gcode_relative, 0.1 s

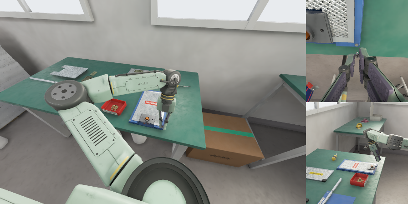R 518 32 56, -41 0 -91, 2 -100 -2, 8. Base. Head 13 47. Camera 234 18 530, 67 16 -73, 23 -97 0

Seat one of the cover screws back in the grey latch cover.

G91 G1 X3.5 Y5.5 Z2.2 A2.1 B-2.6 C6.0 S6.3
